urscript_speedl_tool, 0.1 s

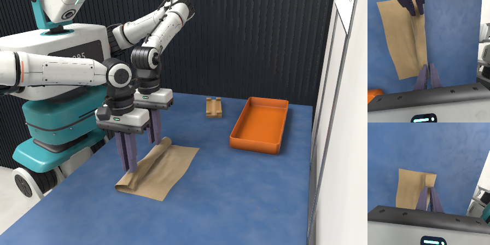R -168 469 674, 0 100 -1, -93 0 37, 10. L -114 476 825, 1 100 0, -93 1 37, 10. Base. Camera 515, -2 45 89, 100 5 0

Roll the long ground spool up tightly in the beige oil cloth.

speedl(in_tool([-0.003, -0.013, 0.050, 0.00, 0.00, 0.00]), a=5) # right
rq_move(235) # right
speedl(in_tool([0.000, -0.029, -0.002, 0.00, 0.00, 0.00]), a=5) # left
rq_move(234) # left
set_base([0.000, 0.000, 0.00])
